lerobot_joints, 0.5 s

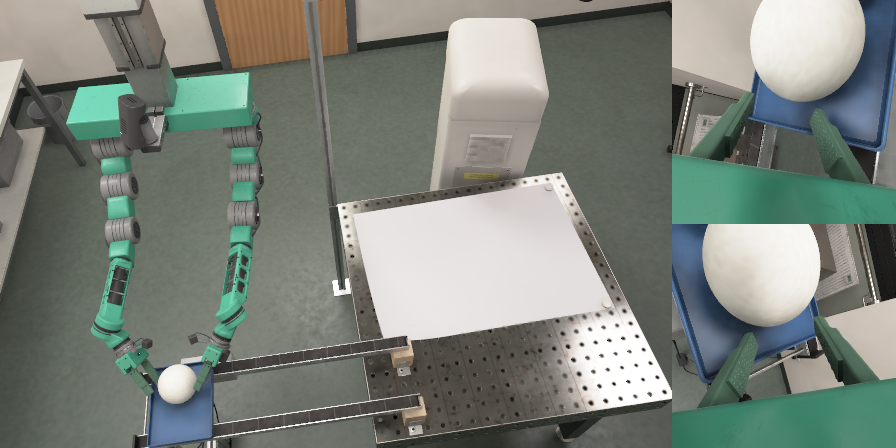R joints -4 51 1 47 51 -64 89, 809 -66 210, 65 50 -58, 66 1 75, 72. L joints -3 42 28 26 53 -60 84, 808 82 212, 65 -50 -57, -66 -1 -75, 72. Torso joints 312. Base. Camera 1396 579 1828, -58 -2 -81, 6 100 -6
{"right_j1.pos": -4.4, "right_j2.pos": 51.3, "right_j3.pos": 0.9, "right_j4.pos": 47.4, "right_j5.pos": 50.6, "right_j6.pos": -64.1, "right_j7.pos": 89.3, "right_grip.pos": 69, "left_j1.pos": -2.9, "left_j2.pos": 41.6, "left_j3.pos": 27.9, "left_j4.pos": 25.8, "left_j5.pos": 52.8, "left_j6.pos": -60.1, "left_j7.pos": 83.8, "left_grip.pos": 69, "t1.pos": 312.2, "forward.pos": 0.0, "left.pos": 0.0, "turn_left.pos": 0.0}

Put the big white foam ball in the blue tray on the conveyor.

{"right_j1.pos": -2.3, "right_j2.pos": 40.8, "right_j3.pos": 9.8, "right_j4.pos": 62.1, "right_j5.pos": 53.2, "right_j6.pos": -79.0, "right_j7.pos": 100.4, "right_grip.pos": 100, "left_j1.pos": -0.8, "left_j2.pos": 28.3, "left_j3.pos": 43.4, "left_j4.pos": 34.9, "left_j5.pos": 53.9, "left_j6.pos": -73.0, "left_j7.pos": 93.7, "left_grip.pos": 100, "t1.pos": 312.2, "forward.pos": 0.1, "left.pos": -0.1, "turn_left.pos": 0.0}
